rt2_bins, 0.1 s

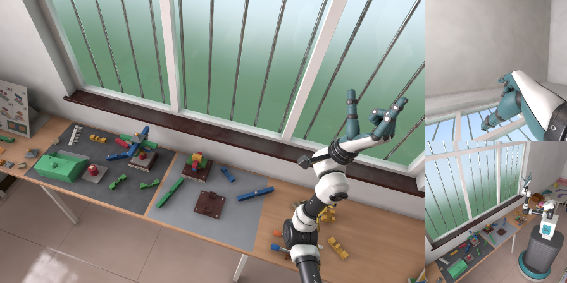R 458 -188 866, 53 4 85, -77 -40 50, 72, tips 15 -12 123, 16 105 124, 6 44 75, -10 40 66, -21 39 60. Base. Camera 9 143 1228, 64 1 -77, 6 -100 4

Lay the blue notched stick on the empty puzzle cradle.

0 123 140 126 106 128 128 64 128 128 128 128 128 128 128 128 128 128 128 128 128 128 128 128 128 128
